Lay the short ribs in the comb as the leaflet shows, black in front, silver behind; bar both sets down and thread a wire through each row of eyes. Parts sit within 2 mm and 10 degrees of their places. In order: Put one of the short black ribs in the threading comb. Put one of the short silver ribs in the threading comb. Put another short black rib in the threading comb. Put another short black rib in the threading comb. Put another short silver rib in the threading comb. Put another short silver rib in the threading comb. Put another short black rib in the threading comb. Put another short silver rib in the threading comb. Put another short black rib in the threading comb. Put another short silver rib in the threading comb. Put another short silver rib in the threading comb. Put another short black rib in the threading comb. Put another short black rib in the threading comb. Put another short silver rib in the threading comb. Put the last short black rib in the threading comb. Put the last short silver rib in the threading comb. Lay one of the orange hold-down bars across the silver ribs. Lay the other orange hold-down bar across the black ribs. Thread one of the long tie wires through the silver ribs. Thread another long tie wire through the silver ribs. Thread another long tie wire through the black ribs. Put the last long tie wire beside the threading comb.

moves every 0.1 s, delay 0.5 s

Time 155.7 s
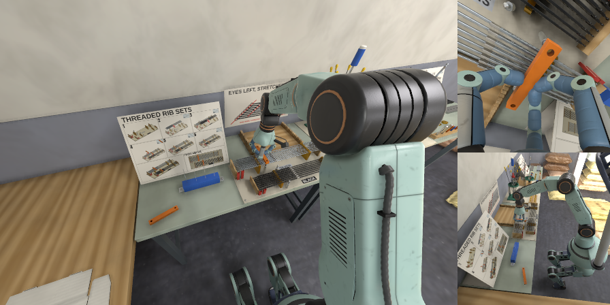C545 R536626371497600499405496468009t500479633i504506632m493506632e543527294 E482545

R500505500t500514491i490487489
R500505500
R500505500
hold
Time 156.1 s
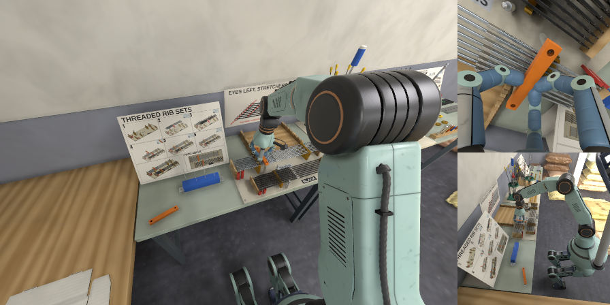C545 R536629371497600499405497468009t500479633i504506632m493506632e543527295 E482545

hold
hold
Rt500509495i493493494m508494494
Rt500502499i499498499m502499499
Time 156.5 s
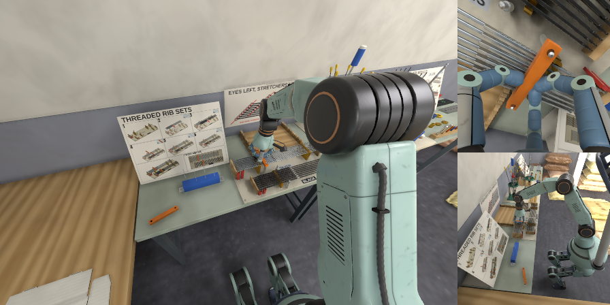C545 R536631371497600499405497468009t500479633i504506632m493506632e543528296 E482545

Rt500498500i501501500m499501500
Rt500496500i503502500m497502500
Rt500493500i510505500m490505500
Rt500492500i514506500m489505501
Rt500498500i515505500
Rt500504499m494502500
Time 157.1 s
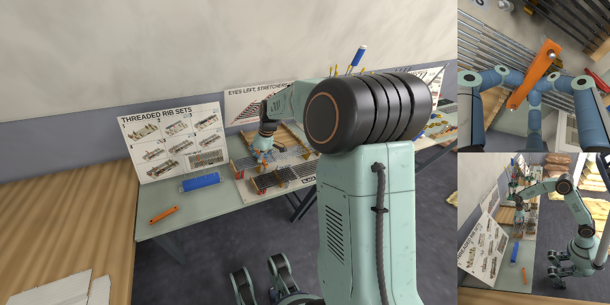C545 R536632371497600499405497468010t500478633i505506633m493506632e543528296 E482545

Rt500506499i505501500m496501500
Ri501500500
Rt500502500
hold
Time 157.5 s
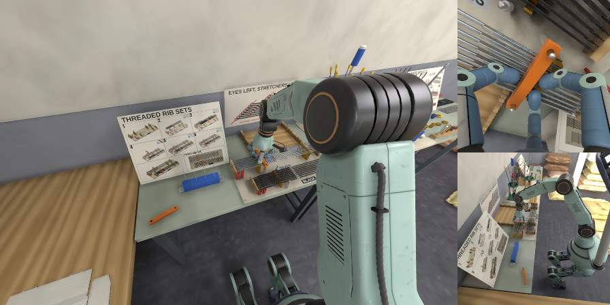C545 R536632371497600499405497468029t500470633i515511632m484511632e543528296 E482545

R500496500i499500500
R499486499
R493477496500502500500
R481474490500505500500
R469479483500509500500
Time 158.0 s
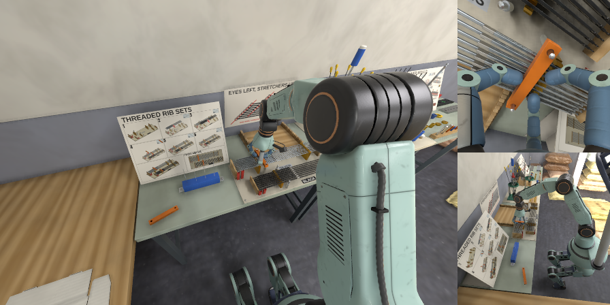C545 R536632371497600499405497468032t500476632i521512632m479512632e543528296 E482545

R461489475500513499500
R460497470500515499500
R461500466499516500500
R463500465499516501500
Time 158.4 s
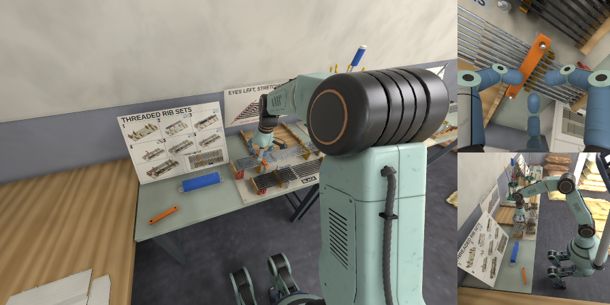C545 R534625370497600499405497470032t500476633i520512632m479512632e542526293 E482545

R463499464500516500500
R464499464500516500500
R463500463499517500500
R462500464499517500500
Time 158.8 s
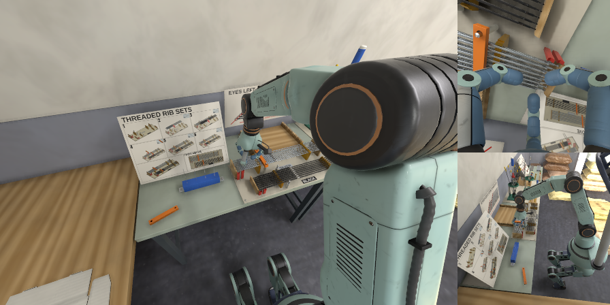C545 R518621359498600500401498490032t500476633i520512632m479512632e539521285 E482545

R460500466499516501500
R459500470499516501500
R456500476499516500500
R452501481499516500500
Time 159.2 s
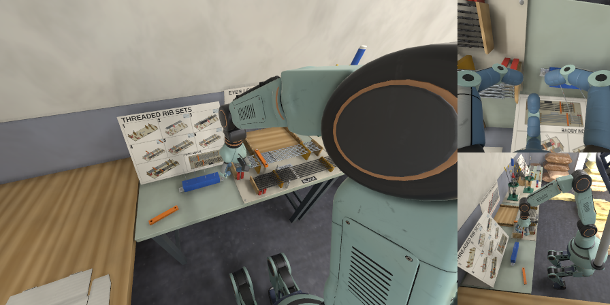C545 R502620343499600501401499514032t500476633i520512632m479512632e537517276 E482545

R450500483499516500500
R450500484499517501500
R452500484500516501500
R451503484500516501500
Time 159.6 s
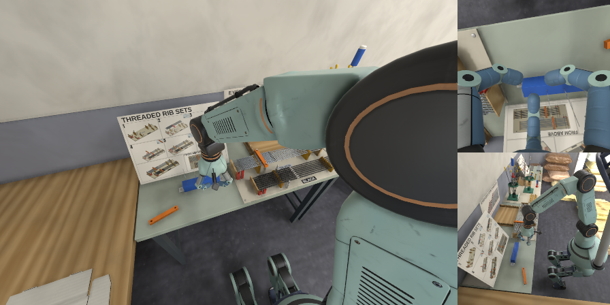C545 R484620330499600501407499538032t500476633i520512632m479512632e535516272 E482545

R453510484499517500500
R456518484499517500500
R461526485500516501500
R469532488500513501500
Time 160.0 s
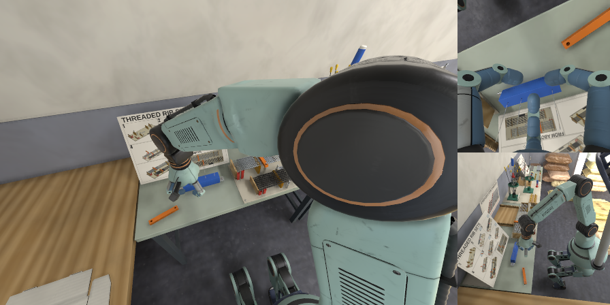C545 R463620322500600501419499559032t500476633i520512632m479512632e526519274 E482545

R483534494500507501500
R495527499
R499515500
R500504500
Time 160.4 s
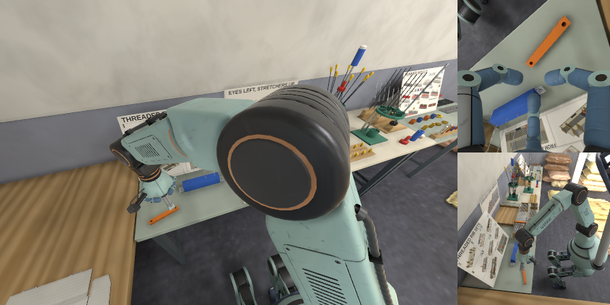C545 R443626315501600500436500577032t500476633i520512632m479512632e513525277 E482545

hold
hold
R501506501500501500500t500496500i504502500m497502500
R501513502
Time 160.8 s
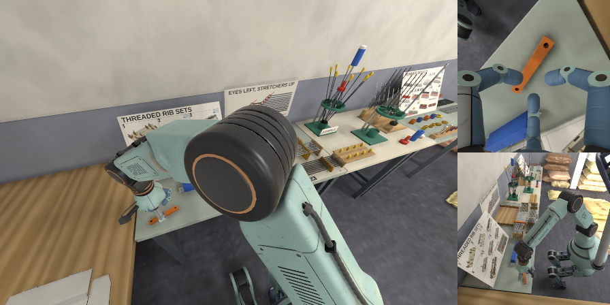C545 R436638313500600500444500583032t500476633i520512632m479512632e504532279 E482545

R501515502
R501514501
R501513501
R500512500
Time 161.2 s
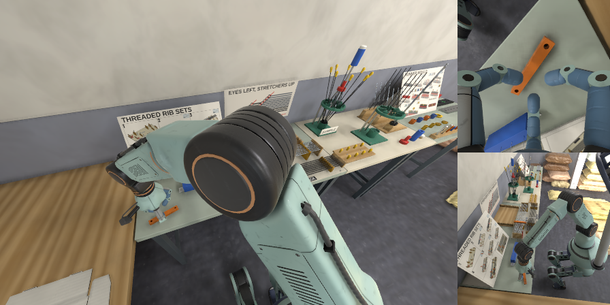C545 R436639313500600500444499583032t500476633i520512632m479512632e504532280 E482545

R500507500
hold
hold
Rt500507500i496498500m504498500
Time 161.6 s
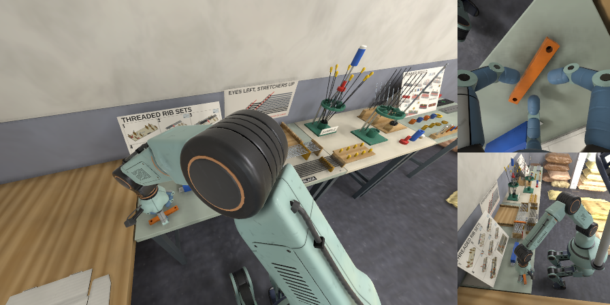C545 R437645314500600500445500583039t500472633i524514632m476514632e502535281 E482545

hold
Ri496498500m504498500
Rt500498500i496497500m504498500
Rt500497500i496497501m504498501
Rm504497501
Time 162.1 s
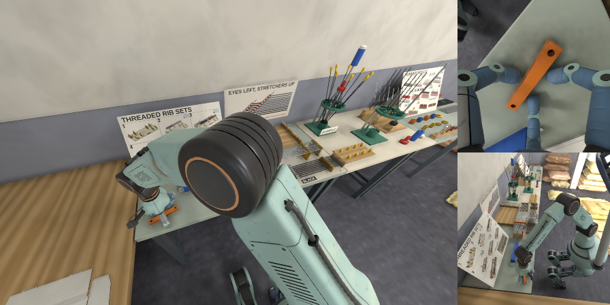C545 R437647314500600500444500583039t500472633i524514632m476514632e501536282 E482545

Ri496498500m504497500
Ri495497500m505497500
Ri495497500m505497500
Ri495497500m505497500
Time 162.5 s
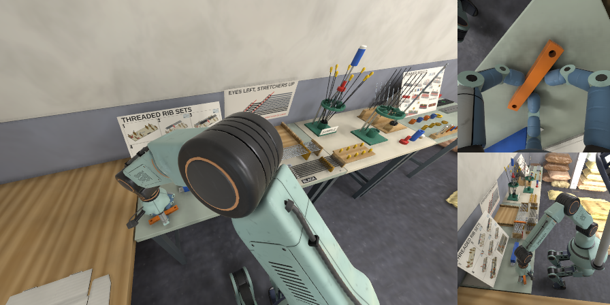C545 R437647314500600500444500583029t500478633i520512632m480512632e501536282 E482545

Ri495497500m505497500
Ri495497499m505497499
Ri495497499m505497499
Ri495497499m501499499
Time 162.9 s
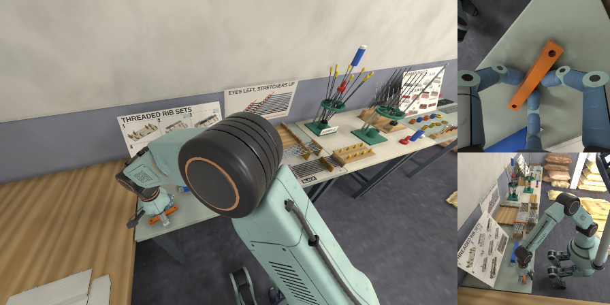C545 R437647314500600500444500583024t500475633i516509633m485509633e501536282 E482545

Ri495497500
Rt500503500i498498500m501499500
Rt500508497i495497495m507496495
Rt500512495i490494490m512493491
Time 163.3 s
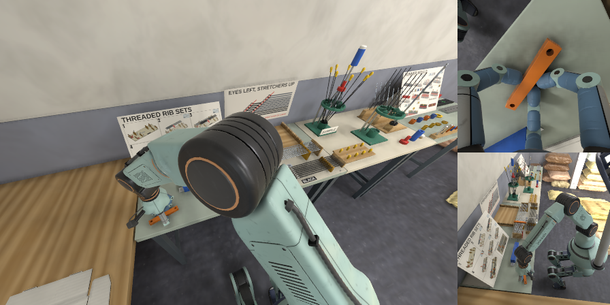C545 R437647314500600500444500583016t500475633i510506633m490506633e501536282 E482545

R500499500t500514492i486491486m515491487
R500493500i487491487
R500486500499500500500t500514493i486490487m514490488
R500478500
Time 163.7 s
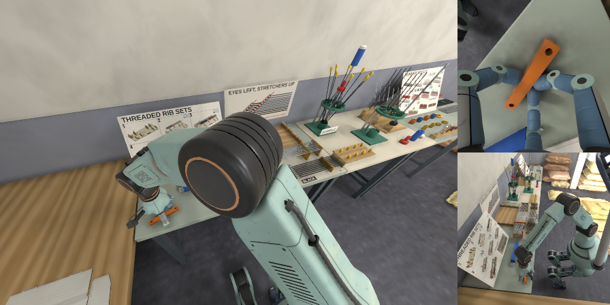C545 R437647314500600500444500583012t500475633i506504634m491505633e501536282 E482545

R500474500
R500482500
hold
R500500500
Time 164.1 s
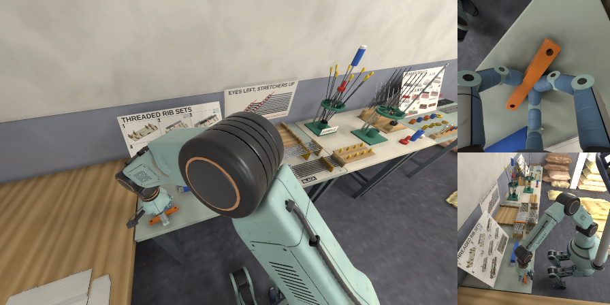C545 R437646314500600500444500583009t500478632i506505632m494505632e501535281 E482545

hold
R503497500
R514483504500495500500
R526469509500489500500
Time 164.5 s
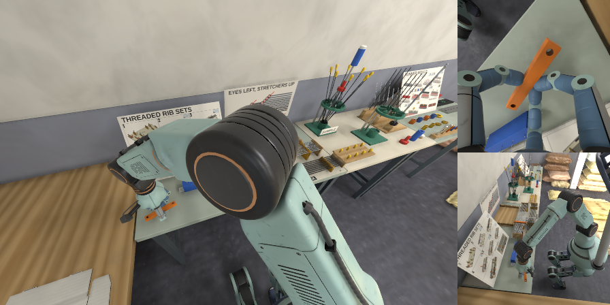C545 R437637314500600500444500583009t500478633i506505633m494505632e504532280 E482545

R533464512500486501500
R537467512500485500500
R542477513500485500500
R546488515500485500500
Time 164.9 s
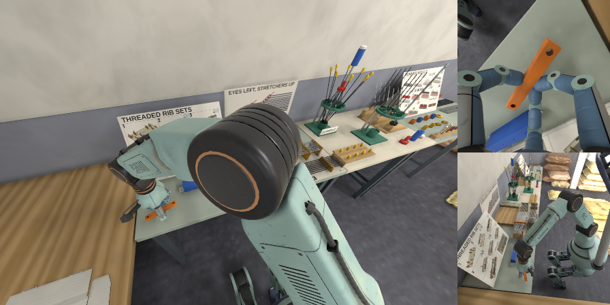C545 R438636314500600499444500583009t500478633i506505633m494505632e505532280 E482545

R548495516501486500500
R549498516501486500500
R549500515500486500500
R548500515500486499500
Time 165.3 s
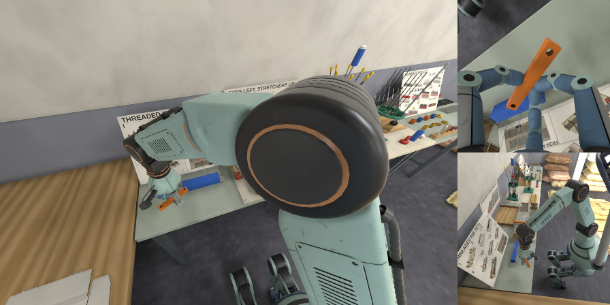C545 R453622319499600500428499569009t500478633i506505633m495506632e517523277 E482545

R549500516501486499500
R550499516501486500500
R549499516500487500500
R549500516500486499500
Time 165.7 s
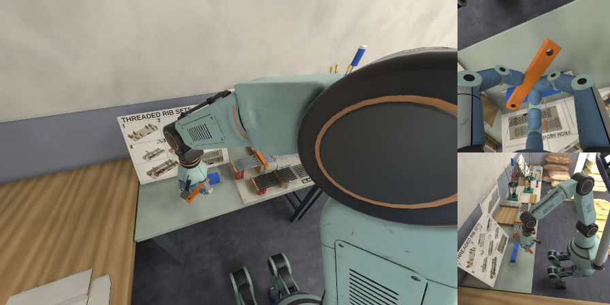C545 R474620325497600500414498552009t500478633i506505633m495505632e529517273 E482545

R549500516500486499500
R549500516501486500500
R549500516501486500500
R550500516500486499500
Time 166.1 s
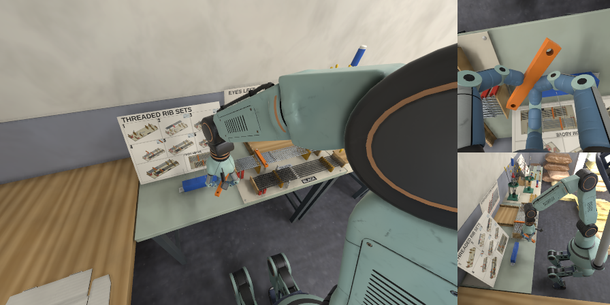C545 R495620332497600500406497533009t500478633i506505633m495505632e537514270 E482545

R548500515500486499500
R549501516500486500500
R549503516500486500500
R549506516500486499500
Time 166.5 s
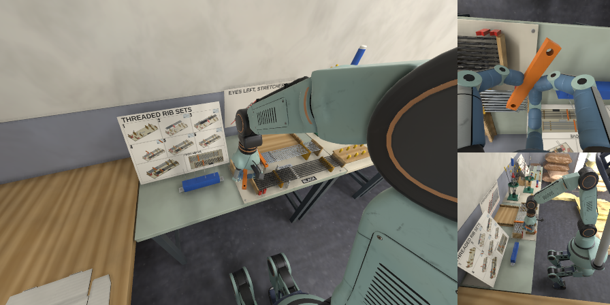C545 R516621339496600500401496512009t500478633i506505633m495505632e541513268 E482545

R548511515500486499500
R544515514501487500500
R528520510501491500500
R512522504
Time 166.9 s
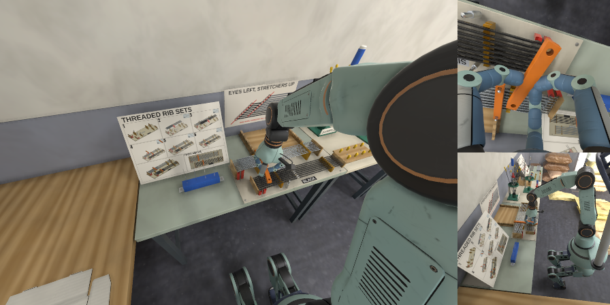C545 R538621345495600499401495491009t500478633i506505633m495505632e544514271 E482545

R502515501
R500505500
hold
hold
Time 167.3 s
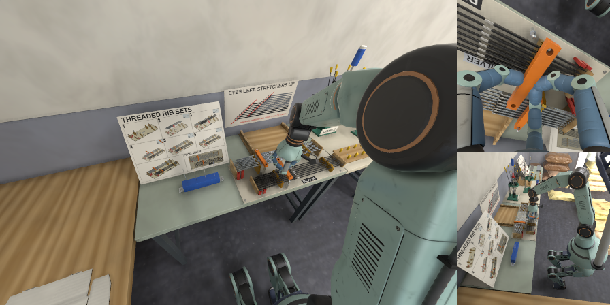C545 R557626351495600498404494472009t500478633i506505633m495505632e547517279 E482545

R500500500
R500502500500500499500
R500504500
R499505501501500499500
R499505501
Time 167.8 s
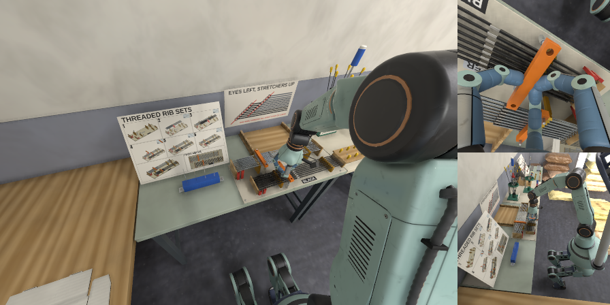C545 R558631351495600498405495470009t500478633i506505633m495505632e548519283 E482545

R500506500
R500506500
R500505500
R500505499
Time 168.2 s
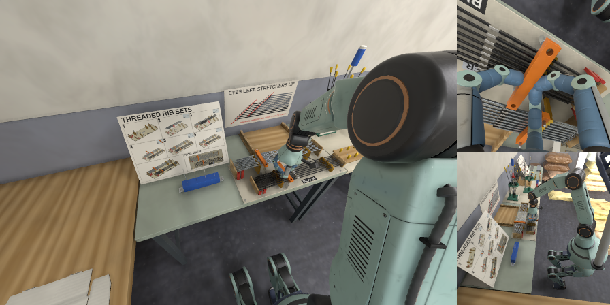C545 R558633351496600498405496470009t500478633i506505633m495505632e548519283 E482545

R500505499
R500506500
R500505500
hold
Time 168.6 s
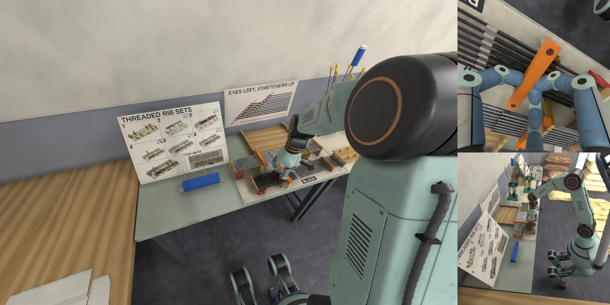C545 R558635352497600499405497470009t500478633i506505633m495505632e548520284 E482545

hold
R500500500t500512493i487491488m513491488
Rt500506497i494496495m506495495
Rt500499500i501500500m499500500
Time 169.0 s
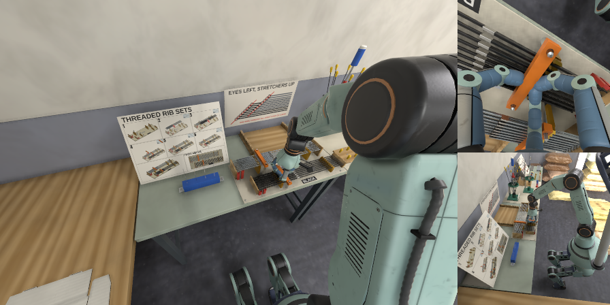C545 R558638352497600499405497470009t500478633i505505633m495505632e549521286 E482545

Rt500497500i502501500m498501500
Rt500495500i504502500m496502500
Rt500491500i513507500m487507500
Rt500493500i514507500m487506500
Rt500500499i515507500m487505500
Rt500507499i511504500m494502500
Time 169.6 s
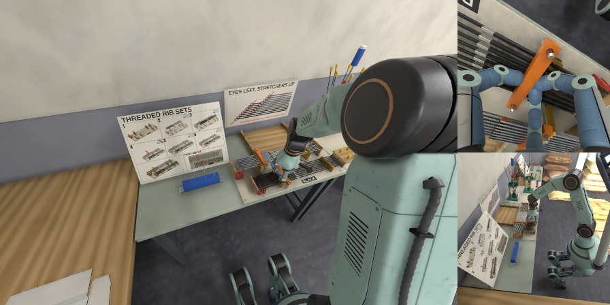C545 R558638352497600499405497470011t500477633i506506633m494506633e549521286 E482545

hold
hold
Ri502500501m500500501
R500500500i500500501
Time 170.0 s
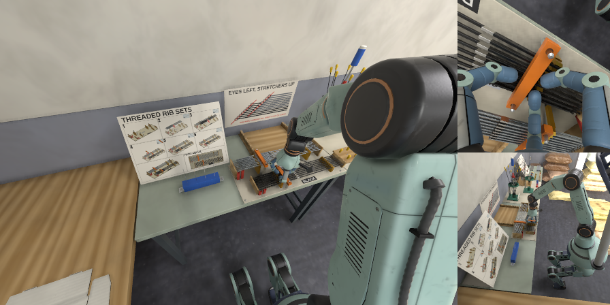C545 R558638352497600499405497470032t500469633i517511632m483511632e549521286 E482545

R499492500t500501500i499499501
R498480499i498499501
R492472498497503502500i497498500
R484470497493507505500i497499500
R478475497487512509500i497499500
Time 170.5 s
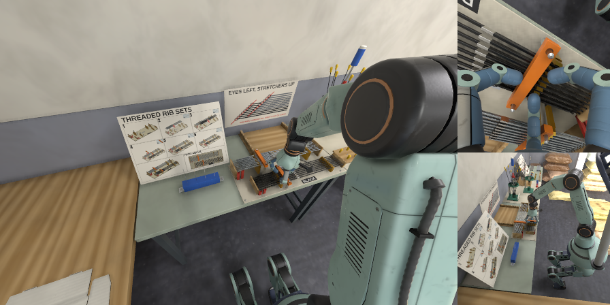C545 R558638352497600499405497470035t500476633i525514632m479512632e549521286 E482545

R477482498483516512500
R477486499481518514500
R476486498481519515500
R476486498481519515500
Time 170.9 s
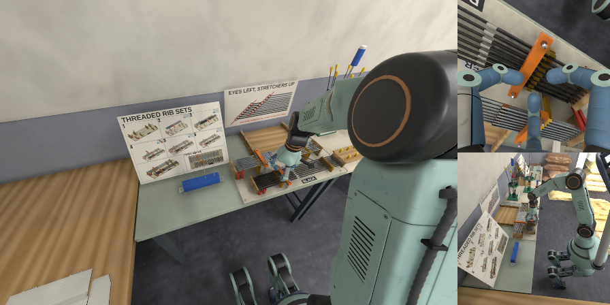C545 R557631351496600498404495472033t500477632i523513633m479512633e548519283 E482545

R477487498481518514500
R476488498481518514500
R476487497481519515500
R476487497481519515500
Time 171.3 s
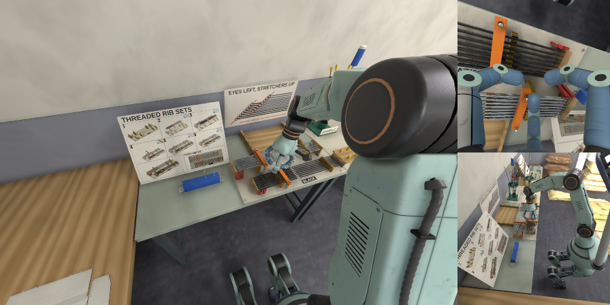C545 R546621350478595479403477496031t500477633i520512633m479512633e549521287 E482545

R476489497481519514500
R475491498481519514500
R473494499482519515500
R469499502482518515500
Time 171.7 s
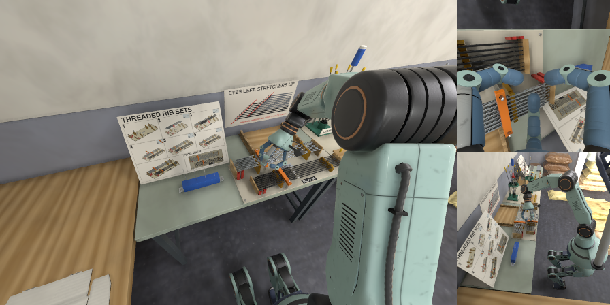C545 R535615348452580465413461531031t500477633i520512633m479512633e551526294 E482545

R465503504481518514500
R463507505481519514500
R462508505482519514500
R463509505482519514500
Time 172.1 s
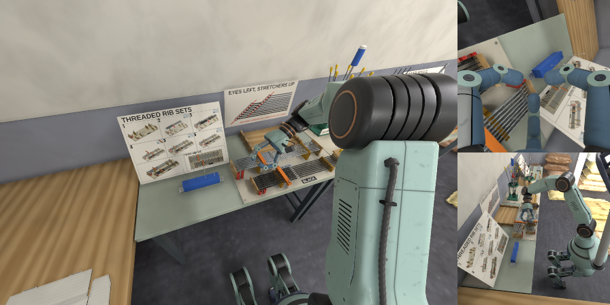C545 R524609347427557463435459564031t500477633i520512633m479512633e553529298 E482545

R462510506482519513500
R465511504483518512500
R469512502484516511500
R480510500489512508500
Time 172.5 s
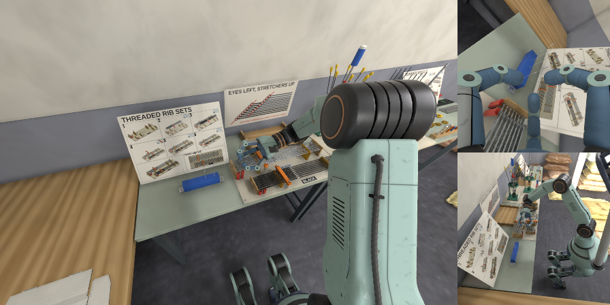C545 R508609349409531473464470588031t500477633i520512633m479512633e552533302 E482545

R492505500
hold
hold
R496504500t500504500i495497500m505497500
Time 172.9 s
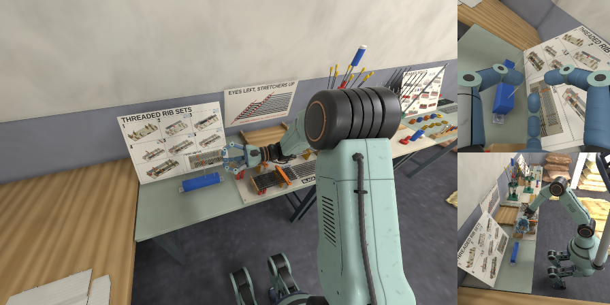C545 R492612352400507494493490599031t500477633i520512633m479512633e548537306 E482545

R491507500
R490508501t500504500
R491507501t500503500i497498500m503498500
R495504500t500500499i497498498m503498498
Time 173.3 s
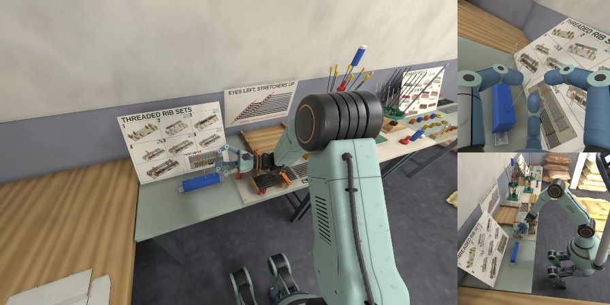C545 R487614352400500504504500600031t500477633i520512633m479512633e545539308 E482545

Rt500504497i493496495m507496495
R500501500t500501499i497498498m503498498
Rt500504498i494497497m506497497
Rt500499501i501501502m499501502
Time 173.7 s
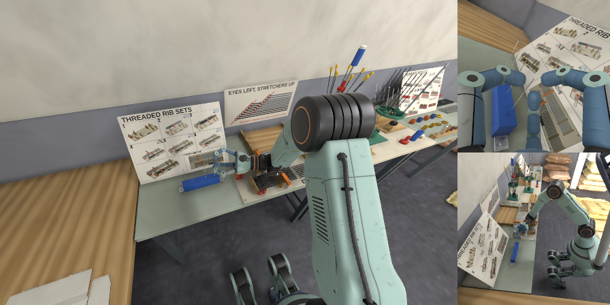C545 R484616353400500504504500600022t500480632i516509633m484510633e544540309 E482545

Rt500500502i504502503m496502503
Rt500503502i499499503m501499503
hold
Rt500505500
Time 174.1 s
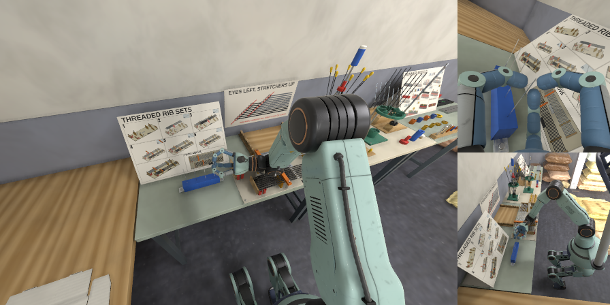C545 R483617353400500504504499600012t500483631i511506630m489507630e543541309 E482545

Rt500505500i496498500m504497500
Rt500505500i496498500m504497500
Rt500504500i496498500m504498500
Rt500500499i499499499m501499499
